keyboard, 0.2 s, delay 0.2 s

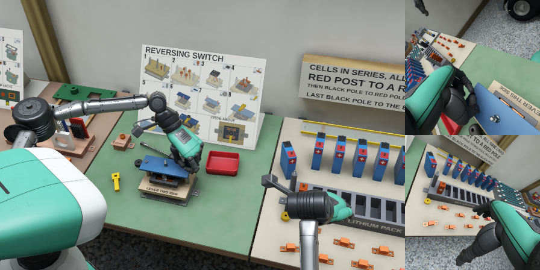R 218 858 585, 0 100 0, 68 0 73, 96, tips 15 -12 123, 21 106 124, 4 106 125, -13 107 122, -28 104 102. L -96 977 876, -1 100 0, -76 -1 65, 0, tips 17 -35 106, 19 -56 108, 7 -43 66, -10 -41 60, -21 -40 54. Base. Camera 1926, -4 69 72, 100 5 0

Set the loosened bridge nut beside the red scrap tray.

L> q18
